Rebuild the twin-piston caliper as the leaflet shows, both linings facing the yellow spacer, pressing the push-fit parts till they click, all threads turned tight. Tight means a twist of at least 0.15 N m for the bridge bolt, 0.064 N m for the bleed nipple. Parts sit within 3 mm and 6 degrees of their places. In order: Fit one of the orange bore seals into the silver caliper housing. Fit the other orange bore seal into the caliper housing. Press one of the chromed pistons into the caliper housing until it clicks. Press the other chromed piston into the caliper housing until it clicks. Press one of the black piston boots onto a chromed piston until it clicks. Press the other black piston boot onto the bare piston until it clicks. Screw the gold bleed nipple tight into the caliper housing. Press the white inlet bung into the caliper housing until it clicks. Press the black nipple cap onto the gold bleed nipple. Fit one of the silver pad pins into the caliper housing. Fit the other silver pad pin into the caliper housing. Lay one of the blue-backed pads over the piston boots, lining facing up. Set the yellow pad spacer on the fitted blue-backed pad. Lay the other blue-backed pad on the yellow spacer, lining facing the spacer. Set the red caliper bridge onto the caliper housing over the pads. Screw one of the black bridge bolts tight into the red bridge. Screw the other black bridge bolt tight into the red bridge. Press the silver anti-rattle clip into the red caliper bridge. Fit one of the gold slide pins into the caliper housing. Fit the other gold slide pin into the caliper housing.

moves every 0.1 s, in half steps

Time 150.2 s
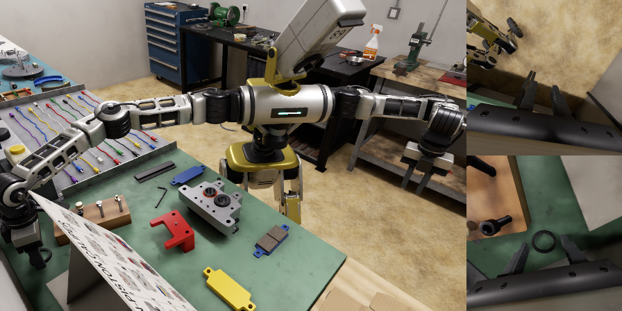C534 R388666369500600500554500416064e424599431 L637634414500600500583500444028e674597474

R500506500
hold
hold
R500500500500500500475
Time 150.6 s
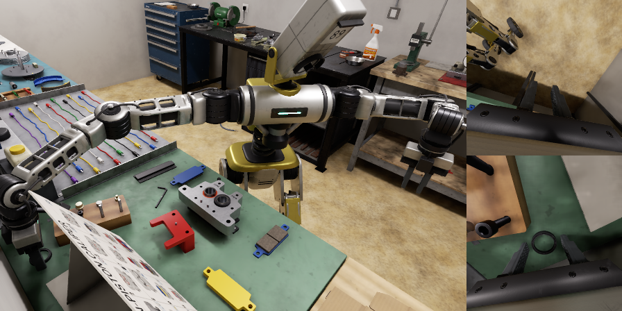C534 R388667369500600500554500416064e424599431 L637634414500600500583500444028e674597474

hold
hold
hold
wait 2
R502470501
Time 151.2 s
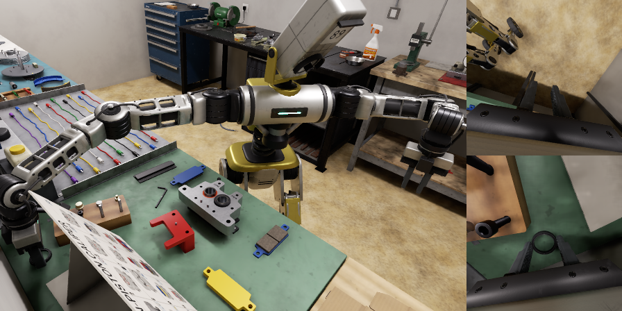C534 R388667369500600500554500416048e424599431 L637634414500600500583500444028e675597474

R505436503
R510410508
R518400514
R531400523
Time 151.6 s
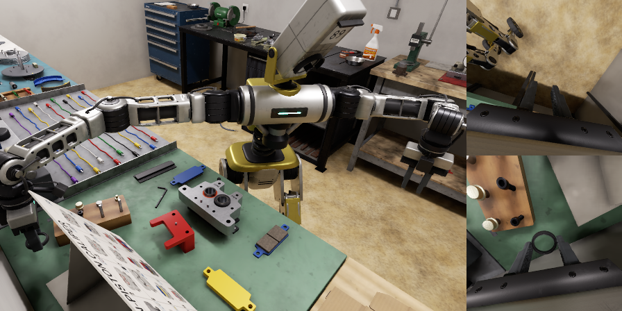C534 R390650371500600499554500416048e422597436 L637634414500600500583500444028e674597474

R546408531502502499500
R560422540
R574436545
R586452550501502498500e491528544 Le502500499
